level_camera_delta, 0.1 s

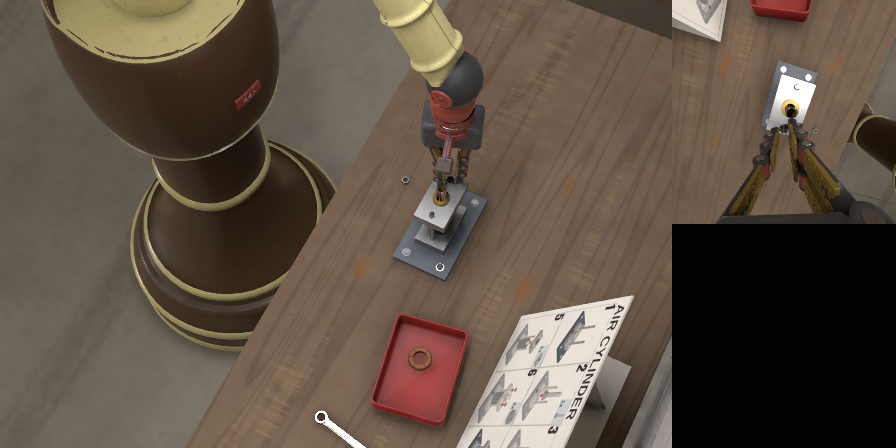R 63 1625 865, 0 100 -1, -99 0 16, 14. Camera 1767, -7 90 43, 100 8 0

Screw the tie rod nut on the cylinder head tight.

R503500499500558499496
